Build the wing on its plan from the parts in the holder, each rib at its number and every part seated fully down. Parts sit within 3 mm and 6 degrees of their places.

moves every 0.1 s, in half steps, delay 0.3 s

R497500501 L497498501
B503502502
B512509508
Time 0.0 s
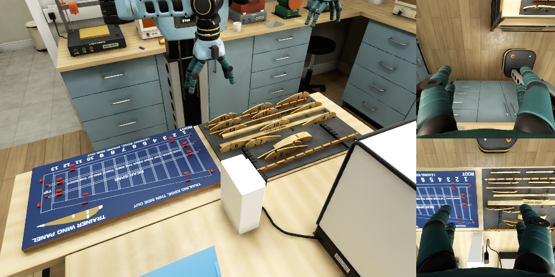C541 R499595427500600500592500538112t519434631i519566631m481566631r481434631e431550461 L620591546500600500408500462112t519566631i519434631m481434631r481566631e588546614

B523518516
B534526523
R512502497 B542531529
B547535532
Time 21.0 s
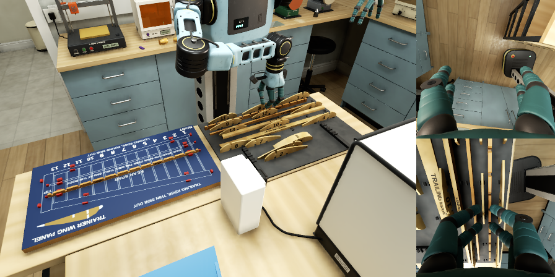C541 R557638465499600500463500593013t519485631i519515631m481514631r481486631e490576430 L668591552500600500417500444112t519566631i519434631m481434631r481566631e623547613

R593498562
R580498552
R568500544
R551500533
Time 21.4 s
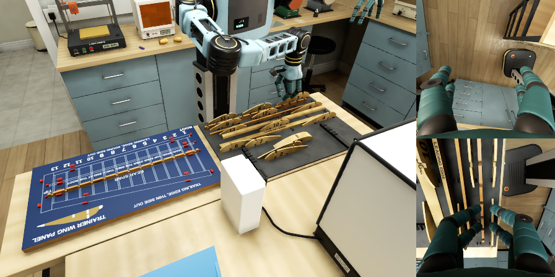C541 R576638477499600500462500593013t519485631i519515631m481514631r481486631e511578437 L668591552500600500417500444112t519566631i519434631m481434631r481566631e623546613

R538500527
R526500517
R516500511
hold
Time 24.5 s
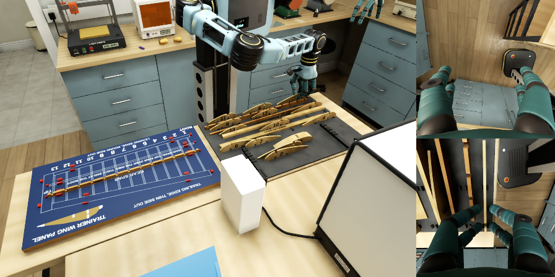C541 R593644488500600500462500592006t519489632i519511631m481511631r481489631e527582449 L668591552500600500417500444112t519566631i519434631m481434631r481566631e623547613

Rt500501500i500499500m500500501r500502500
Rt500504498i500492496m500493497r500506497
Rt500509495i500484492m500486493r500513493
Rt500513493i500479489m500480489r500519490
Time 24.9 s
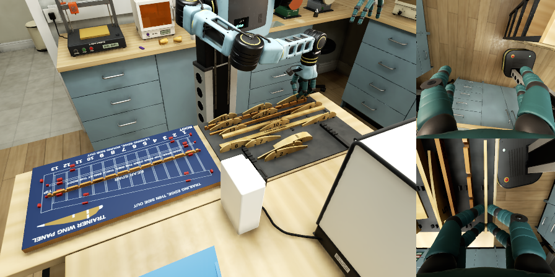C541 R593644488500600500462500592001t519492632i519509632m481509632r481492632e527582449 L668591552500600500417500444112t519566631i519434631m481434631r481566631e623547613

Ri500481489r500518490
Rm500482490
Rt500511494
Ri500481490r500517491
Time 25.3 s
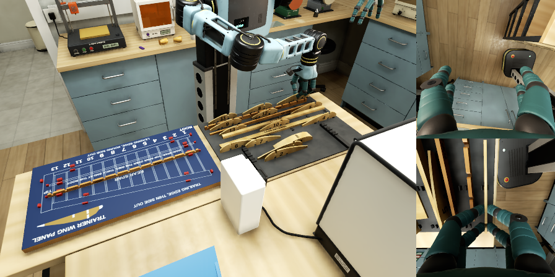C541 R593644488500600500462500592000t519493631i519508631m481508631r481493631e527582449 L668591552500600500417500444112t519566631i519434631m481434631r481566631e623547613

hold
R498496500
R496488499
R496476499
R496462501
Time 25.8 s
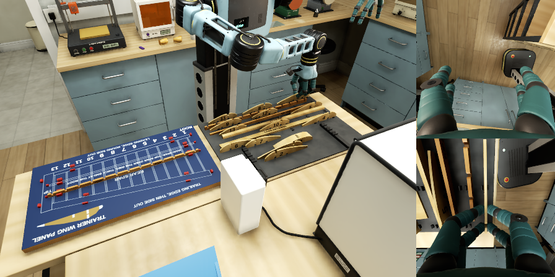C541 R593644488500600500462500592000t519493630i519508631m481508631r481493631e527582449 L668591552500600500417500444112t519566631i519434631m481434631r481566631e623547613

R498454502
R498452500
R489462492
R473478481
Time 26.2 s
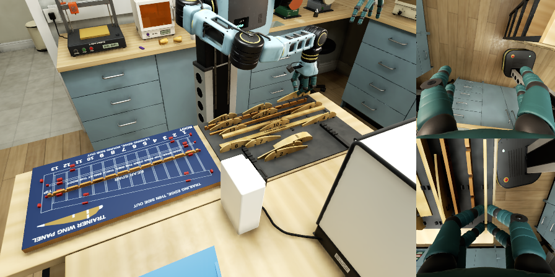C541 R593640488500600500462500593000t519493630i519508631m481508631r481493631e527580448 L668591552500600500417500444112t519566631i519434631m481434631r481566631e623547613

R450490463
R426496447
R408498434500498500500
R395500427
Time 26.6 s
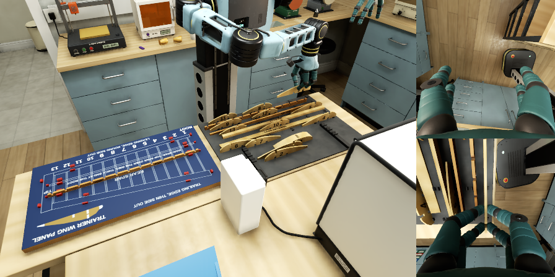C541 R591634486500600500462500592000t519493630i519508631m481508631r481493631e526577446 L668591552499600500417500444112t519566631i519434631m481434631r481566631e623547613

R387500424
R381500423
R379500425
R378500429
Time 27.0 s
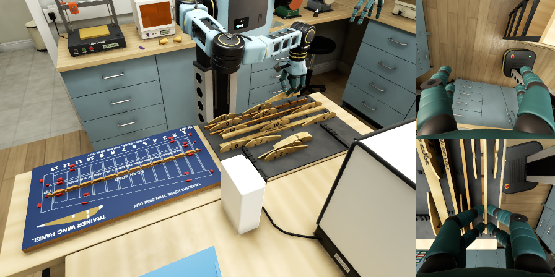C541 R573634473501600500461501592000t519493630i519508631m481508631r481493631e506577434 L668591552499600500417500444112t519566631i519434631m481434631r481566631e623547613

R378500432
R377500434
R375500436e358476514
R375500438
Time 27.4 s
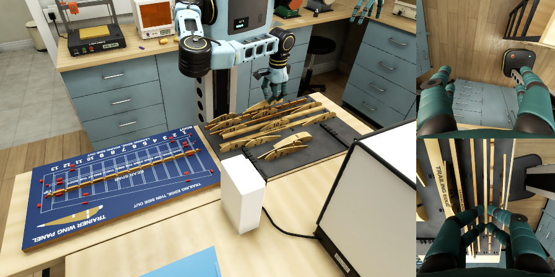C541 R555634462501600500461501592000t519493630i519508631m481508631r481493631e488576430 L668591552499600500417500444112t519566631i519434631m481434631r481566631e623547613

R374500440
R374500444
R371502446
R371500448
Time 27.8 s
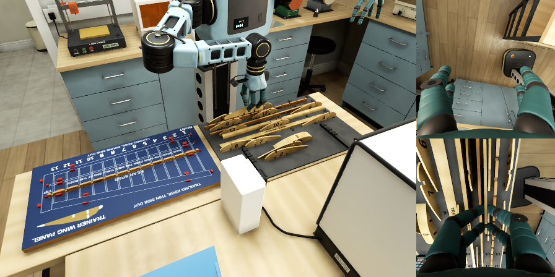C541 R532634450501600500461500592000t519493630i519508631m481508631r481493631e457571433 L668591552499600500417500444112t519566631i519434631m481434631r481566631e623546613

R368500451
R368500453
R367500457
R367500459e423476607
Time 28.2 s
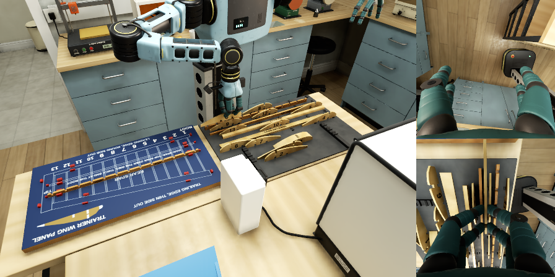C541 R510634440501600500461500592000t519493630i519508631m481508631r481493631e435567447 L668591552499600500417500444112t519566631i519434631m481434631r481566631e623546613

R367500461e437480607
R366500463
R370500468
R377500473500498502500
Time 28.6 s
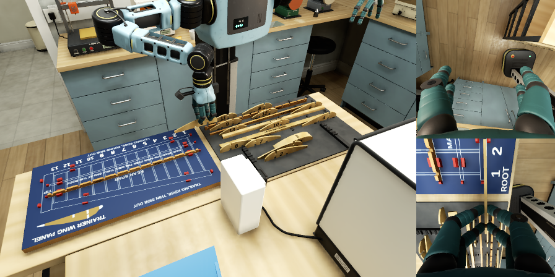C541 R491634434501600500461500592000t519493630i519508631m481508631r481493631e423563461 L668591552500600500417500444112t519566631i519434631m481434631r481566631e623546613

R390500477
R406500480
R423500485
R441498490e495498530
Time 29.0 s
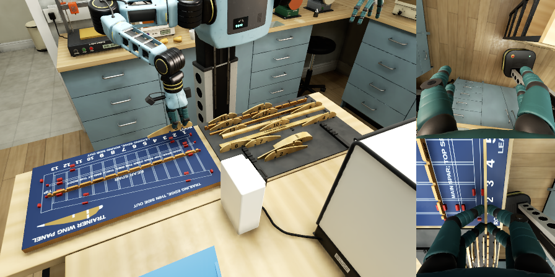C541 R469634428501600500461500592000t519493630i519508631m481508631r481493631e415560478 L668591552500600500417500444112t519566631i519434631m481434631r481566631e623546613

R457506493e497502518
R470520497e499504508
R482528497
R492526499
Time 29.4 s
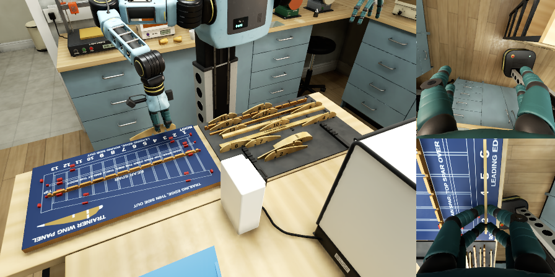C541 R456634426500600500460500592000t519493630i519508631m481508631r481493631e414558485 L668591552500600500417500444112t519566631i519434631m481434631r481566631e623546613

R496516499
hold
R500502502t500510495m500481489
hold
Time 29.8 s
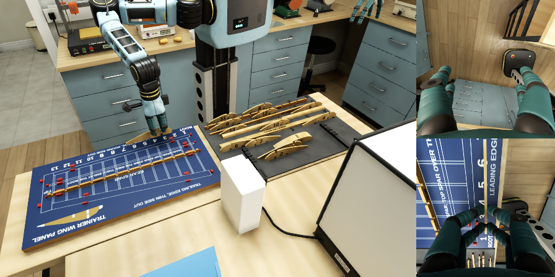C541 R453638425500600500460500592000t519493630i519508631m481508631r481493631e414559486 L668591552500600500417500444112t519566631i519434631m481434631r481566631e623547613

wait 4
R502500502
hold
hold
R500500500i500482491
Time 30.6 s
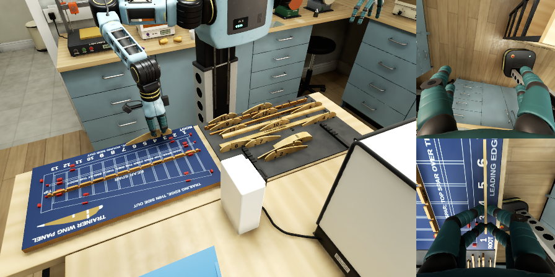C541 R453639425500600500460500592000t519493630i519507631m481507631r481493631e414559485 L668591552500600500417500444112t519566631i519434631m481434631r481566631e623547613

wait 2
R500502500500502500500
R500506500
R498512500500502500500
R498514500
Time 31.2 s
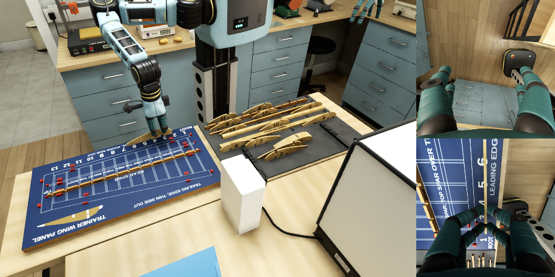C541 R454639425500600500460500592000t519493630i519507631m481507631r481493631e414559485 L668591552500600500417500444112t519566631i519434631m481434631r481566631e623547613

hold
R500506502
R500504502
hold
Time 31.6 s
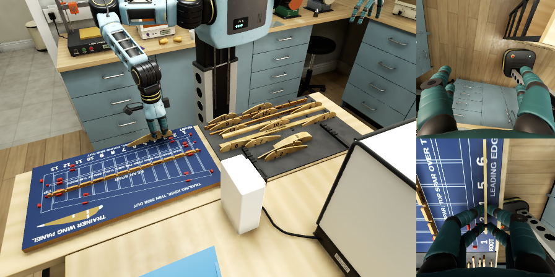C541 R454641425500600500461500592000t519493630i519507631m481507630r481493631e414559484 L668591552500600500417500444112t519566631i519434631m481434631r481566631e623547613

R500500500
hold
hold
hold
